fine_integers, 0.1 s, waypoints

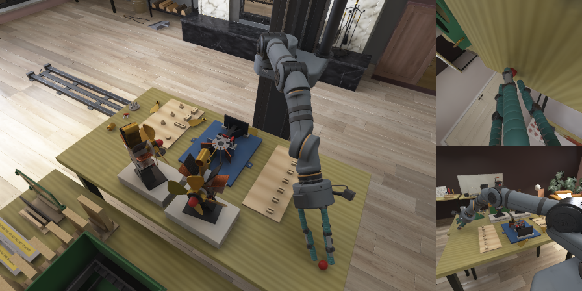R 798 453 38, 54 54 -65, -46 -46 -76, 39. Base. Camera 1177 339 745, -59 -35 -73, -52 85 1
79788,45315,3821,-21305,8842,-4087,3943,0,0,0

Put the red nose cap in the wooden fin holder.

80968,45863,2439,-21313,8837,-4090,3944,0,23,7
